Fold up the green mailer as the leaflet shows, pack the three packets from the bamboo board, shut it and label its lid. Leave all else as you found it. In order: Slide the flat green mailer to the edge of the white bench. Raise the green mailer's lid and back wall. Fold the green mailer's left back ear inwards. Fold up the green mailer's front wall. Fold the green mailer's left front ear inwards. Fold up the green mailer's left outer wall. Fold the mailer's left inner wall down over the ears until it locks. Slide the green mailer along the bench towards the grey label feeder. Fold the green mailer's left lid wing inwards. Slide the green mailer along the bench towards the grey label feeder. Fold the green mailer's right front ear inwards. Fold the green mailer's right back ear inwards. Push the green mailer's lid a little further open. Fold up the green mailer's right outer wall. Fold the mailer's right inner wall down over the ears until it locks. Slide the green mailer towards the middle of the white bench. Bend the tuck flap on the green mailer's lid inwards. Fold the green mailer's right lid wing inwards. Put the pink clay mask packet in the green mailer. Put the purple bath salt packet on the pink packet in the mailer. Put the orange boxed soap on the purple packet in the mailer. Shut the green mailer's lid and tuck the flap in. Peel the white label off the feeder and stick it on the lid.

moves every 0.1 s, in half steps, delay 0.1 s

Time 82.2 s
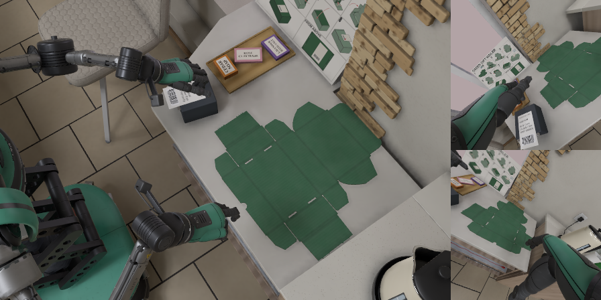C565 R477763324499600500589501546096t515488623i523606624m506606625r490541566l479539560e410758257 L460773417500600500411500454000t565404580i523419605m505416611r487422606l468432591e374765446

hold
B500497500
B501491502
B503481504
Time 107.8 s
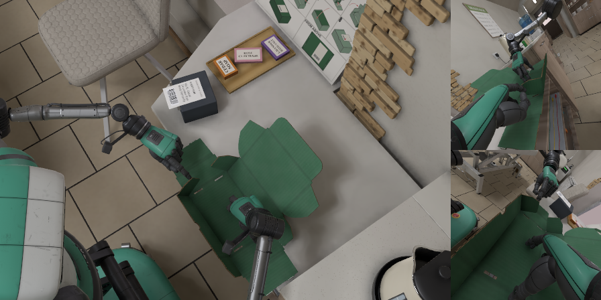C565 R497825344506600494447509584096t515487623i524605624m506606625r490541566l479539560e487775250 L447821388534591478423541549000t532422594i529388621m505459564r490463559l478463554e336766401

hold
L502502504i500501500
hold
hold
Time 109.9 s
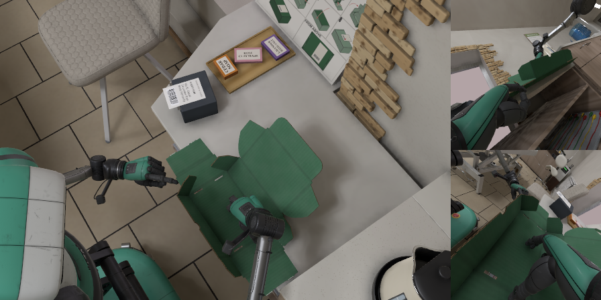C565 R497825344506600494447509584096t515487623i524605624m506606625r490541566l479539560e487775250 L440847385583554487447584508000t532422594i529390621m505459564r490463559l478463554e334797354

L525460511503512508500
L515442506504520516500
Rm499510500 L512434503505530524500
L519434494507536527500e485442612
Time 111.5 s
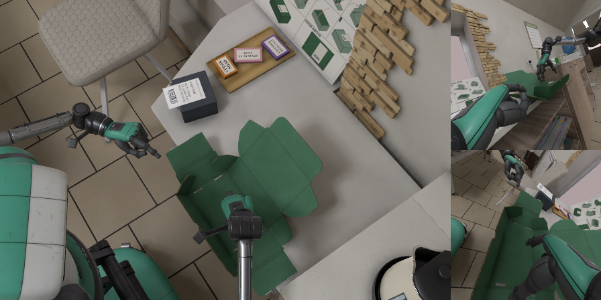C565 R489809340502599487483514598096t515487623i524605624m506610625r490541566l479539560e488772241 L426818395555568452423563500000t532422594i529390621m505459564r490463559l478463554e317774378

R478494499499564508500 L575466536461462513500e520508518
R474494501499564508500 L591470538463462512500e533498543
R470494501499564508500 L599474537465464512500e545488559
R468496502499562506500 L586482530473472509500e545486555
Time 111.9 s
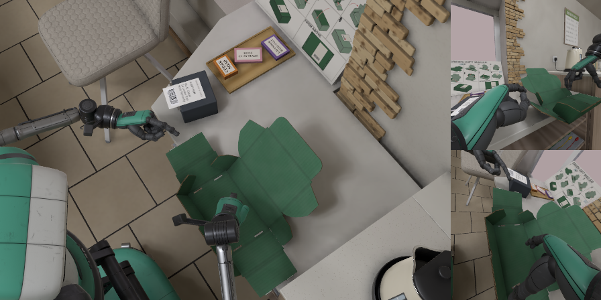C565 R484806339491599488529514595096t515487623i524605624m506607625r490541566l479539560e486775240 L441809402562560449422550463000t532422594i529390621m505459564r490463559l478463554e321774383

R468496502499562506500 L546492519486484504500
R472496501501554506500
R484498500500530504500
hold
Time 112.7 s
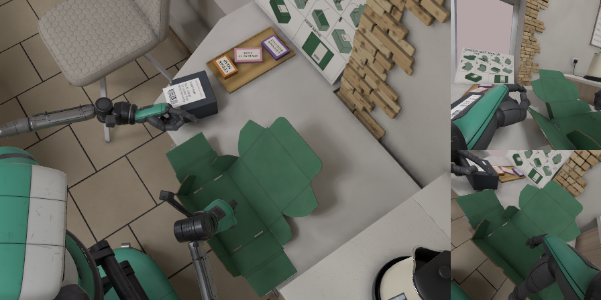C565 R477805339481598494569517570096t515487623i524605624m506607625r490541566l479539560e482780245 L453807406566555450426541447000t532422594i529390621m505459564r490463559l478463554e327773390

L500498496
hold
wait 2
Lt500503504m500501501
Lt498520519i498502501m500502516r500499501
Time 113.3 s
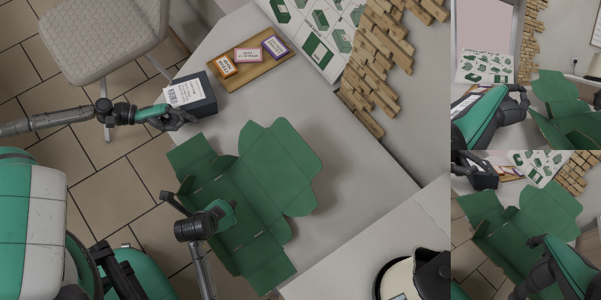C565 R476805339481598494569517570096t515487623i524605624m506607625r490541566l479539560e482780245 L453807406566555450426541447000t532422594i529390621m505459564r490463559l478463554e326773390

Lt493546530i496503502m500484546r500499503l500500501
Lt489570526i496506503m500456557l501499503
Lt487565511i497504502m501436541r500498505
Lt488546499i499501501m501449515r500499504l501499504
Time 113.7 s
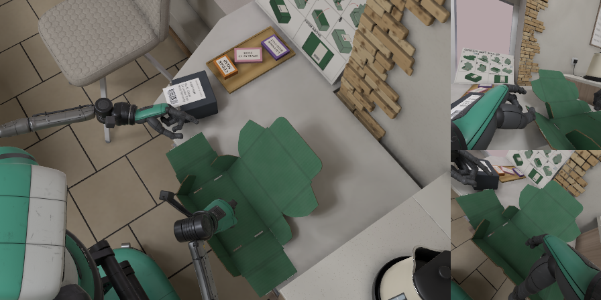C565 R476805339481598494569517570096t515487623i524605624m506607625r490541566l479539560e482780245 L453807406566555450426541447030t527465625i525393623m505446610r490462561l478462556e327773390

Lt493524496m501473501l500499503
Lt496511497r500499502l500500501
Lt499504499m500497500l500499501
R500502500
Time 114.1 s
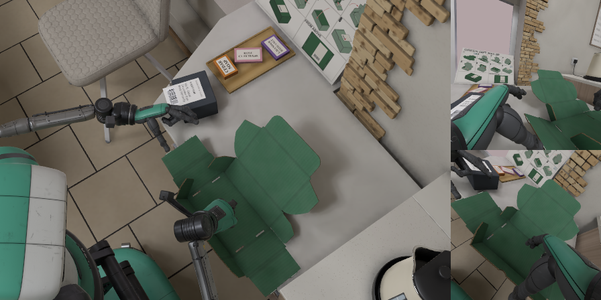C565 R476805339481598494569517570096t515487623i524605624m506607625r490541566l479539560e482780245 L453807406566555450426541447096t515511623i524394624m506395625r490461565l479461559e327773390

R498528500500504500500 L492506499501496494500
R494566501500512500500 L480514498504492485500
R492578499500512500500 L485522492500492486500
R496566498500508500500 L502524484495498494500
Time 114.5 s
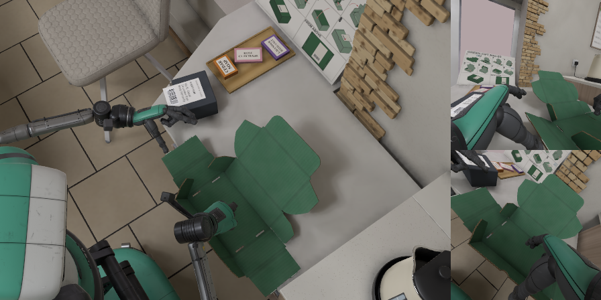C565 R476812339481598494572518567096t515487623i524605624m506607625r490541566l479539560e480782244 L451808406571553453429546446096t515512623i524394624m506394625r490460566l478461560e325777384

R500554500 L517522476492502501500
R500546502 L523516473492504501500
R502530498502492500500 L531494472485504508500
R505520489500480500500 L539468475474502517500
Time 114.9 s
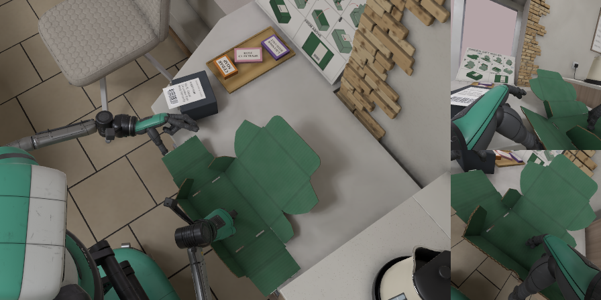C565 R476824340481598495574517565096t515487623i524605624m506605624r490541566l479539560e477785242 L453812401572549450431545444096t515512623i524394624m506394625r490460566l478461560e328783380

R505518487496478502500m501502501 L538468482472500523500
R505518491496482504500m501502502 L531486488476500523500
R503518494496486504500 L524498495482500522500
R503518492494488505500t500501500 L522500496484498522500e532440555
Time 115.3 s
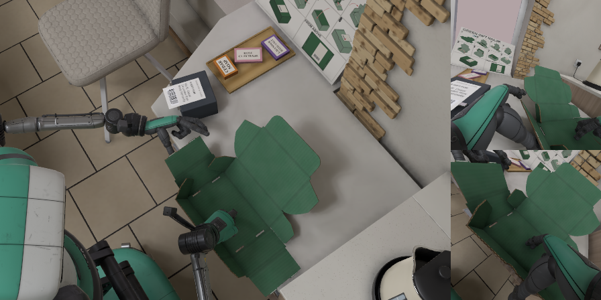C565 R477825338485599495565514574096t515487623i524605624m506604624r490541566l479539560e478783238 L461807396564548440425523438096t515512623i524394624m506394625r490460566l478461560e332770396

R501518492493490507500m501504502 L522500496484498522500
R503518494493490507500m501505502 L522500496484498520500
R503520494493488507500e510490497 L519502504484496520500
R503520494493488507500t499502501m501506501 L515504506486494522500t501499500e533450528
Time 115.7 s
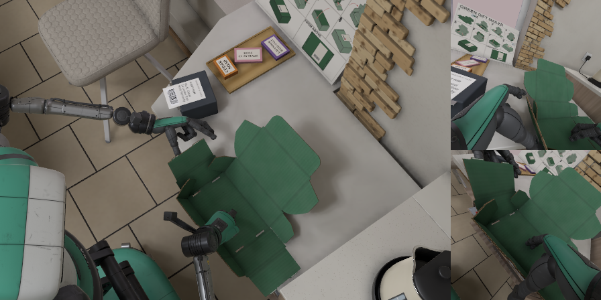C565 R478825337486599494560513579096t516487622i524605624m506604625r490541566l479539560e479782237 L465807394557550435423504436096t514513623i524394624m506394625r490460566l478461560e340757407

R503520494493490509500t498502501 L513506509488494521500e529460521
R503522494493490509500 L513506509486492520500
R503522494493490507500m502508500 L515506508486492520500t502499501
R503522494493488507500 L517506508486492522500
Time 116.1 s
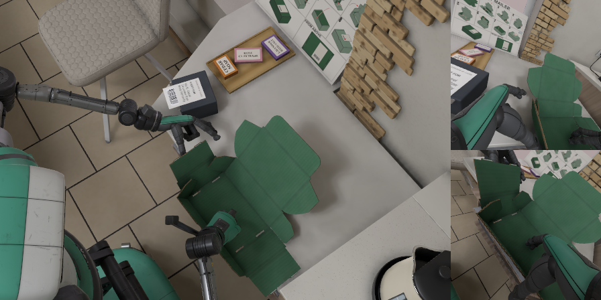C565 R478825337486599494554513583096t515488623i524605624m506603626r490541566l479539560e480780235 L467808395553551432427487433096t514512622i524394624m506394625r490460566l478461560e346749412

R505522491491482509500m502509500 L527514511480488535500
R509522489491474511500m502510500 L538524516470484552500
R513522488493470511500 L541522507464486554500
R517522488493470513500m502510500 L537514490465492548500e575508505
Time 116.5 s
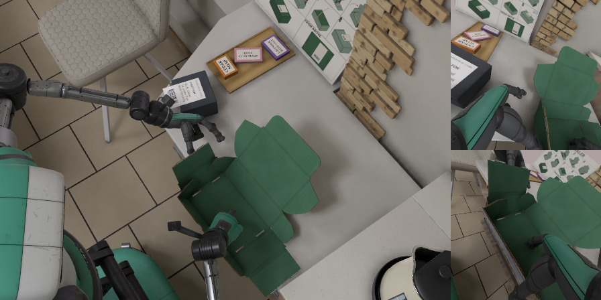C565 R479825336487599492546513588096t515488623i524605624m506604625r490541566l479539560e481778233 L471810396547553429436465432096t515512623i524394624m506394625r490460566l478461560e355750413

R515522490491470513500 L537508470472504535500t501500500e575508502
R513524492491470513500m501511499 L541504455478518523500
R509524495494476519500t499500500m500512499 L543502451483530510500
R507524495495488525500 L541500453490538503500t502500499
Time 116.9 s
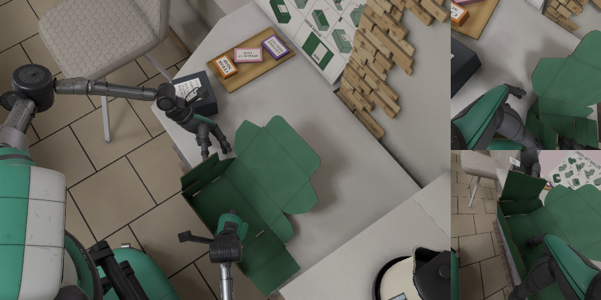C565 R483824334485598490523513597096t515488623i524605624m507604626r490541566l479539560e484775231 L479813390529546416453430446096t515512623i524394624m506394625r490460566l478461560e371753413

R504522496492494521500m500513499 L520498462503520490500
Rm500514499 L494492468515490474500
Rm500514499 L476492467521474469500t501499500
L473494461521472471500t500502500i501502501
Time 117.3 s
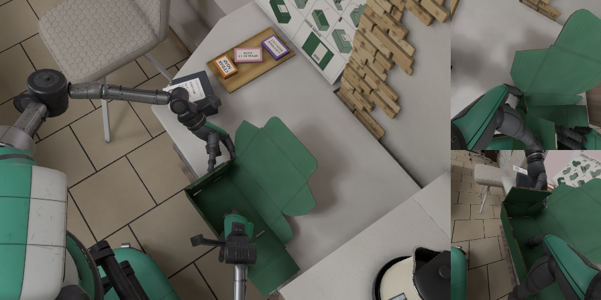C565 R484824334476597492517512598096t516488623i524605624m507604626r490541566l479539560e484774231 L483812382522546414442435451096t516514621i523392624m506394625r490460566l478461560e374755412

Rm501515498 L480498466514478478500t499504499i501503501
L492500479505490489500t498502499
Rt498501500
Li501503501m500503500
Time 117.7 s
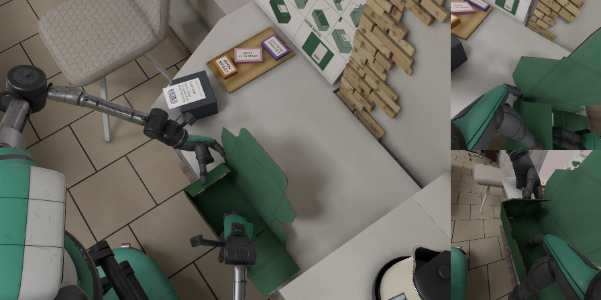C565 R484824334476597492517512598096t516488623i524605624m506605626r490541566l479539560e484774231 L479811377541550424443449436096t516517620i523393624m506391625r490460566l478461560e364753413

Rm500515498 Lt498499500
Lm500504500
Rt499500500m500515497 Lm500504501
Rm500516497 Lt498498501
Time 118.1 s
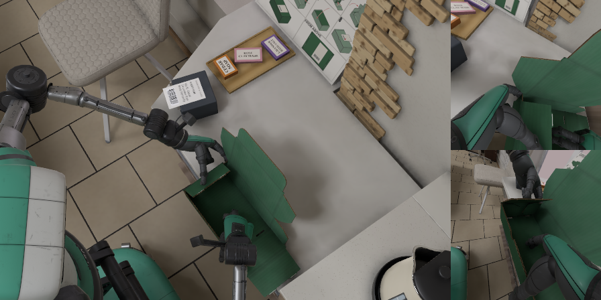C565 R484824334476597492517512598096t515488623i524605624m507605626r490541566l479539560e484774231 L479811377542550424443449436096t515517620i524394624m506392625r490460566l478461560e364753413

Rt499500500
Rt499500500 Lm500504501
Rm499516497
Lm500505501
Rm499516497 Lm499505501
R496524500 L501508488506496495500
Rt499502500 L499516476515490490500
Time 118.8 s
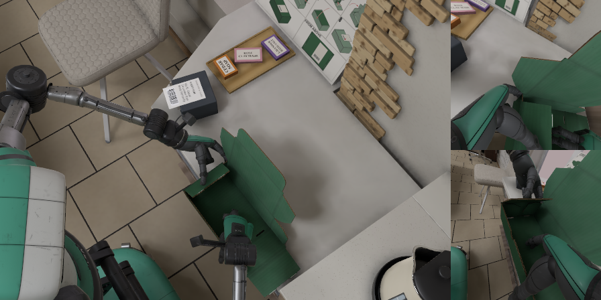C565 R484824334476597492517512598096t515486622i524605624m506606625r490541566l479539560e484774231 L479811377542550424443450435096t515517620i524394624m507393625r490460566l478461560e364753413

Rt499503501m500517497 L497522470524492485500
L495526472532498480500i500503500
Rt498504501 L496524478536506482500t498499500i500504501
Rt499502500 L496522482537512488500i500505501e497520492
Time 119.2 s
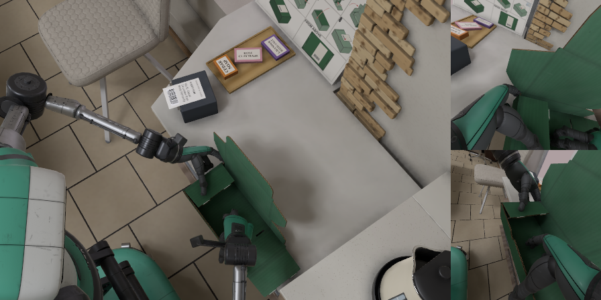C565 R484824334476597492517512598096t515488623i524605624m506606625r490541566l479539560e484774231 L479815374552558437442471424096t516516620i524395624m506395625r490460566l478461560e362758411

Rt499501500 L497518488538516496500i500508503e508506497
Rm499518497 L497512490541514505500i500510504
L497510494542510511500t496499500i500511503m500499500
Rt499500500 L497510494542508515500t494499500i501510502m500497499
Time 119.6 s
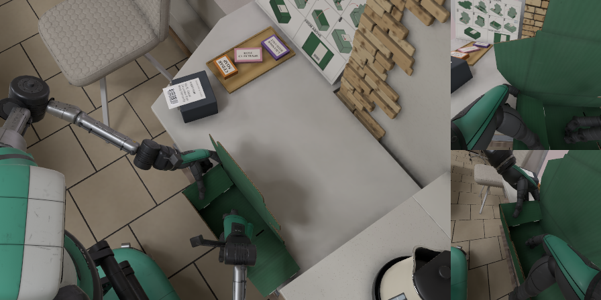C565 R484824334476597492517512598096t515489623i524605624m506605625r490541566l479539560e484774231 L477818374548574453437493423096t518517620i522395624m506397626r490460566l478461560e362760411

Rt499500500 L497510494540506520500i501509502
L497512494541504523500t493497501i502506501
L496510496539498524500t492497501i502504501e548504497
L494508501537492520500i503502500e549506492
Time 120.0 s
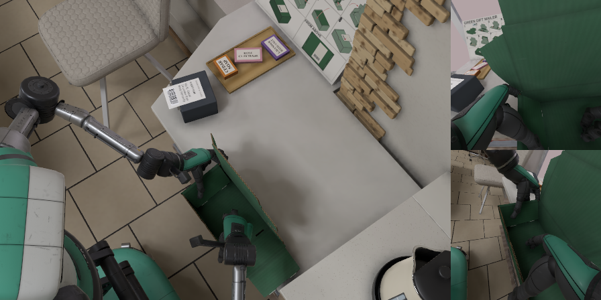C565 R484824334476597492517512598096t516487623i524605624m506605625r490541566l479539560e484774230 L476820377537590477438506422096t517518620i522400626m506394625r490460566l478461560e368761410

Rt497502500 L492504503538488516500t491497500i503501500
L493500505539484510500i503498499
L490494503540482501500t492497500i503496498
L488486501542484495500i503493498
